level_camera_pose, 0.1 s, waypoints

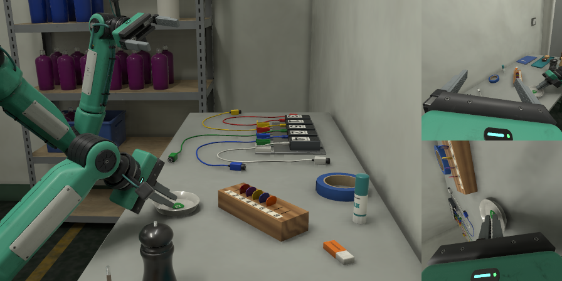R -97 381 877, 55 64 54, -46 77 -45, 5. L -130 68 1210, 80 9 -60, -57 44 -70, 110. Camera 413, -1 28 96, 100 3 0
R476595469555564554454577455005 L467517552580509440443544430110

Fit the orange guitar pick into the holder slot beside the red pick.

R475594469555564554454577455007
